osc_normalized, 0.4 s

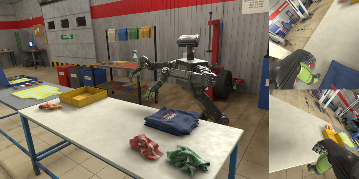R 478 -239 246, 0 -1 -100, 100 0 0, 50, tips 15 14 124, 21 79 125, 4 80 125, -13 80 122, -28 82 109. L 479 275 226, -1 0 -100, -100 -4 1, 45, tips 15 -17 124, 21 -77 126, 4 -78 125, -12 -78 121, -27 -80 109. Base. Camera 918 1588 729, -22 -93 -29, -97 25 -6

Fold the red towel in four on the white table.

[-0.002, 0.005, 0.002, 0.000, 0.000, 0.000, -0.05, 0.000, 0.000, 0.000, 0.000, 0.000, 0.000, 0.000, 0.000, 0.000, 0.000, 0.000, 0.000, 0.000, 0.000, 0.000, -0.008, 0.472, -0.102, 0.006, -0.035, 0.183, 0.06, 0.000, 0.028, 0.006, 0.000, 0.000, 0.000, 0.000, 0.005, 0.006, 0.000, 0.000, 0.000, 0.000, 0.000, 0.000, 0.000, 0.000, 0.000]
